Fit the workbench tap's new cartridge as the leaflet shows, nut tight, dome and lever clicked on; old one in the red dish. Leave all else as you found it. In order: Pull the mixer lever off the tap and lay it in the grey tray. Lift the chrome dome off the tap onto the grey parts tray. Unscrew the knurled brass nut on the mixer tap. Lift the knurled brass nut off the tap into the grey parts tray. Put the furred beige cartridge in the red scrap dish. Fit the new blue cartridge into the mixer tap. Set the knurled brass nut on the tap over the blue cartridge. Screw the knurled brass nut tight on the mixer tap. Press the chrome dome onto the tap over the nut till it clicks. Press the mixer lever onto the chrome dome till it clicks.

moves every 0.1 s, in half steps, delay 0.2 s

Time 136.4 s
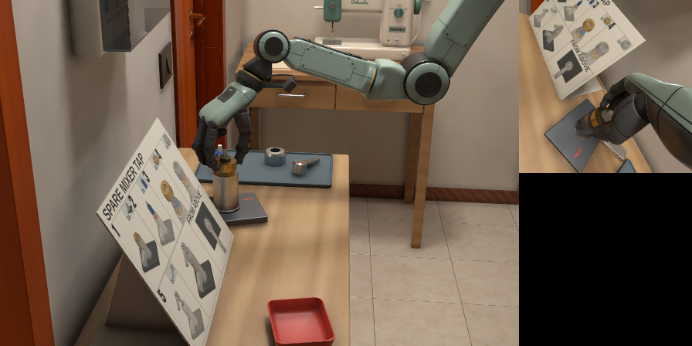C524 R481666637500600501417500444041t520526649i530586650m508586649r487552568e589627661

R498502500498428498500
R498500500500426498500
R498500500500432498500
R498500500498440498500
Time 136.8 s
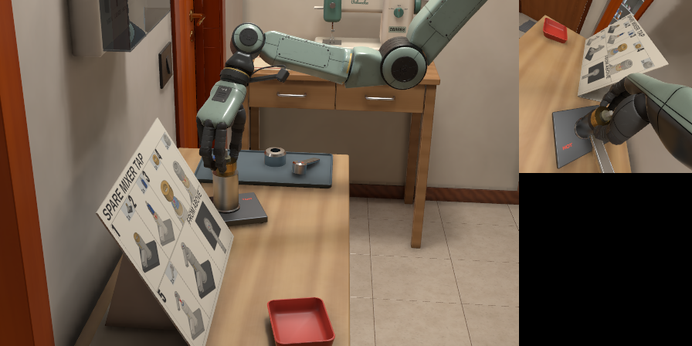C524 R481666637500600500458500409041t520526649i530586650m508586649r487552568e577619665

R500500500498444498500
R500502500500446500500
R498502500500452500500
R498500498500460498500
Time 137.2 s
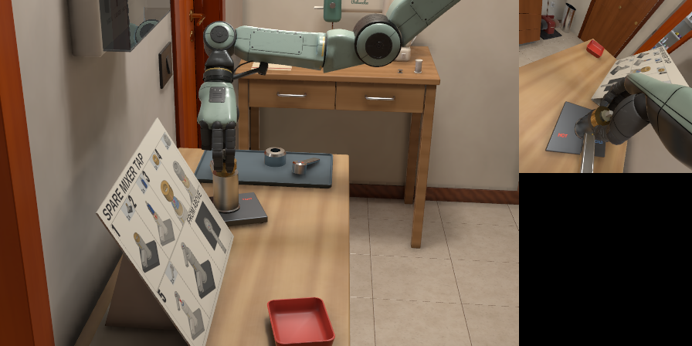C524 R481666637500600500503500400041t520526649i530586650m508586649r487552568e562607666

R500500498500474498500t499516497m500494499
hold
hold
R500500498500506500500t499514497i500494499
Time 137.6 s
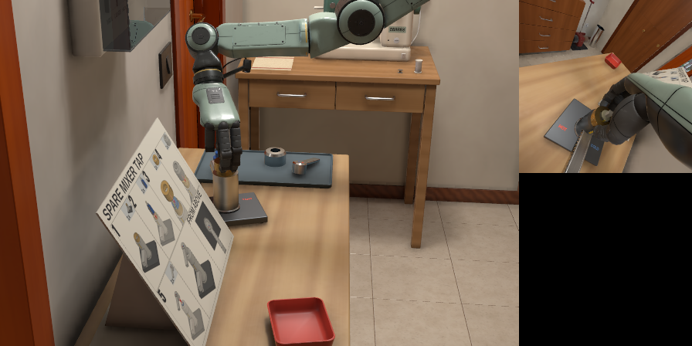C524 R481666637500600500528500404041t520526649i530586650m508586650r487552568e552595665

R500500498500512500500t500506499i500497499m500497499
R500500500500512500500t501500500i500501500m500500499
R498500500500514500500t501500500m500501500
R498500500500530500500t501499500i499501500m500501500
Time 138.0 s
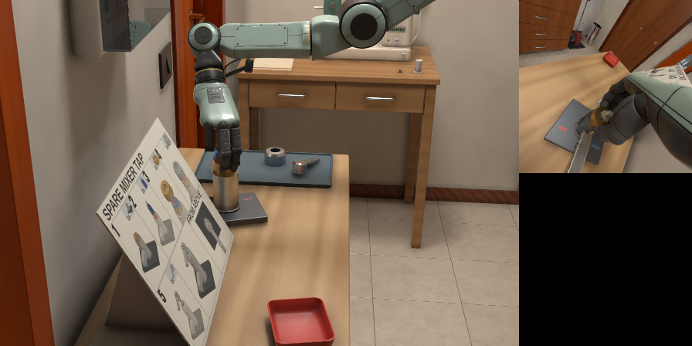C524 R481666637500600500523500403042t519525649i531586650m508586650r487552568e554597665

R502500500500546500500i500501500m500501500
R504500501500552500500t501499500i500502500m500502500
R502500500500556500500t501497500i500504500m500503500
R500502500500566500500t501497500i500503500
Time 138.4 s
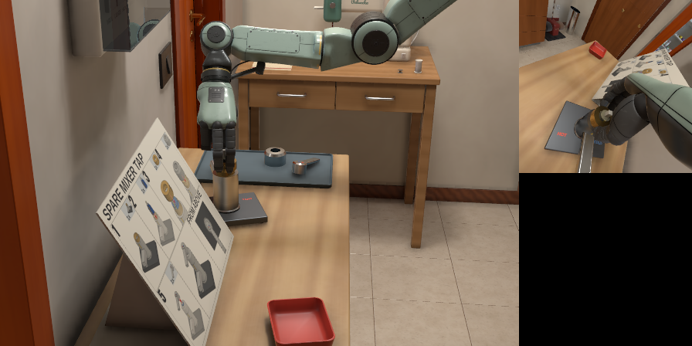C524 R481666637500600500496500400045t520523649i531588650m508588649r487552568e561606666

R500502498500574500500t500498500r500499502
R500500498500574500500r500498506
R502500500500570502500t499500500r500499506
R502500500500568502500t499501500r500499507
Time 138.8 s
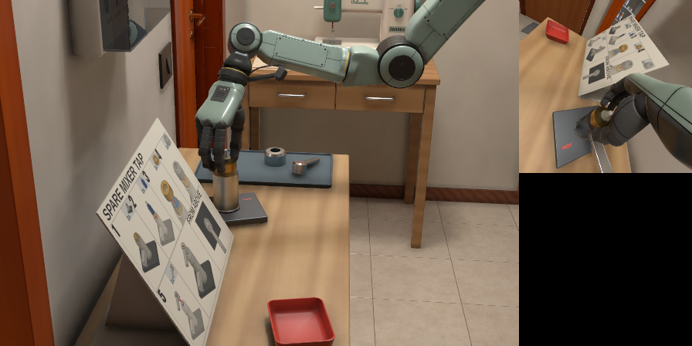C524 R481666637501600500447500415051t520521649i531591650m508590650r487551569e575619665

R500502500502566500500r500499506
R498502500502564500500r500498505
R500502498502564500500
R500500498502564500500
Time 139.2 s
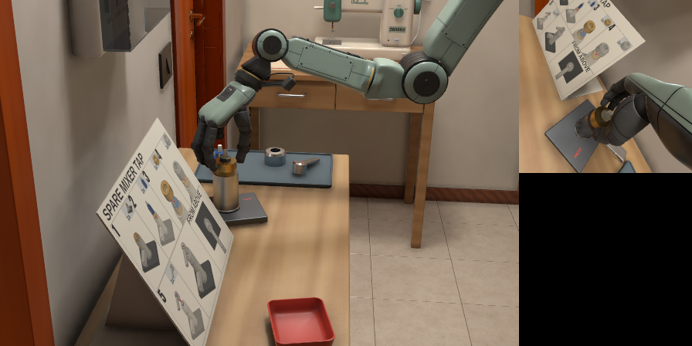C524 R481666637500600499412500453050t520521649i531591650m508590650r487549578e588627661

R500500500502562500500
R500500500502562500500
R500502500502564500500
R500502500502566500500
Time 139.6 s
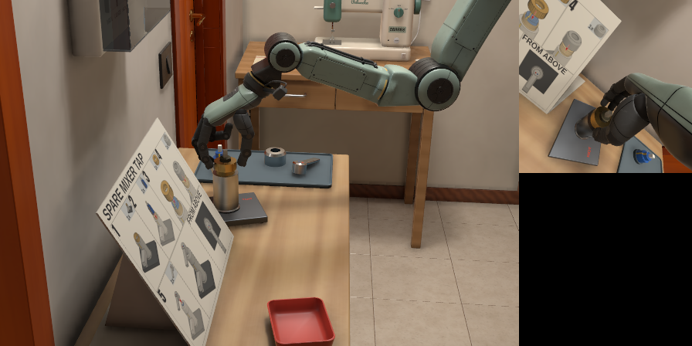C524 R481666637500600499400500500050t520521649i531591650m508590650r487548579e593629657

R500500500502568500500
R498500498502568498500
R498500498502570498500
R498500500502574498500
